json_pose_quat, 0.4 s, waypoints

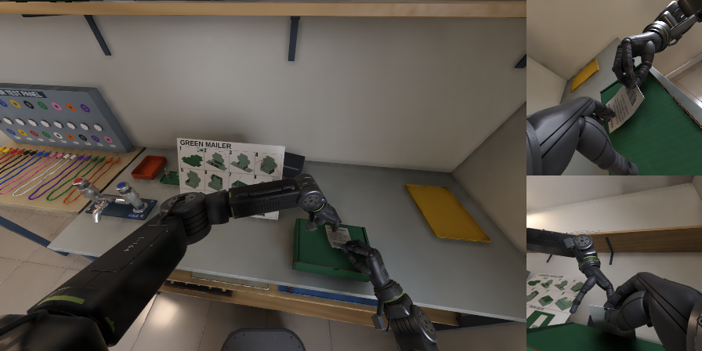R 348 -246 126, 70 62 -35, 55 -16 82, 0, tips 13 34 103, 20 43 105, 4 43 102, -8 36 47, -19 35 43. L 419 -194 111, -1 9 -100, -7 99 9, 75, tips 13 4 104, 18 -83 106, 3 -83 105, -11 -84 102, -24 -83 88. Base. Head 0 45. Camera 134 -2 644, 71 0 -71, 0 -100 0
{"right": {"position": [0.348, -0.246, 0.126], "rotation": [0.096, 0.514, 0.642, 0.561], "gripper": 0.000, "thumb": [0.013, 0.034, 0.103], "index": [0.020, 0.043, 0.105], "middle": [0.004, 0.043, 0.102], "ring": [-0.008, 0.036, 0.047], "little": [-0.019, 0.035, 0.043]}, "left": {"position": [0.419, -0.194, 0.111], "rotation": [0.003, 0.037, -0.998, -0.046], "gripper": 0.075, "thumb": [0.013, 0.004, 0.104], "index": [0.018, -0.083, 0.106], "middle": [0.003, -0.083, 0.105], "ring": [-0.011, -0.084, 0.102], "little": [-0.024, -0.083, 0.088]}, "base": [0.000, 0.000, 0.000], "head": [-0.005, 0.783]}

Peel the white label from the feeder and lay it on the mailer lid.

{"right": {"position": [0.346, -0.245, 0.122], "rotation": [0.095, 0.513, 0.642, 0.561], "thumb": [0.013, 0.041, 0.101], "index": [0.019, 0.039, 0.104], "middle": [0.004, 0.038, 0.099], "little": [-0.018, 0.035, 0.042]}, "left": {"position": [0.417, -0.200, 0.107], "rotation": [0.002, 0.038, -0.998, -0.044]}}
